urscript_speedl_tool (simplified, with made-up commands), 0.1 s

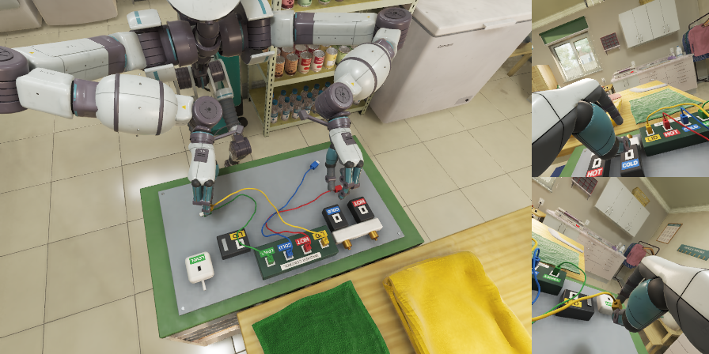R -126 713 350, -2 87 -49, -5 -49 -87, 4, tips 22 42 153, 25 75 155, 9 56 79. L 238 687 398, -6 84 -53, -41 47 78, 14, tips 22 -34 153, 23 -82 155, 9 -54 93. Base. Camera 840, 4 85 53, 100 -5 0

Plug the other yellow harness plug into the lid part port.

right: speedl(in_tool([0.046, 0.113, 0.063, 0.44, 0.85, -0.35]), a=5)
right: rq_move(255)
right: set_thumb([0.000, 0.000, 0.000])
right: set_index([0.000, 0.000, 0.000])
right: set_middle([0.000, 0.000, 0.000])
left: speedl(in_tool([-0.034, 0.102, -0.064, 0.27, -0.67, -0.12]), a=5)
left: rq_move(225)
left: set_thumb([0.000, 0.000, 0.000])
left: set_index([0.000, 0.000, 0.000])
left: set_middle([0.000, 0.000, 0.000])
set_base([0.000, 0.000, 0.00])
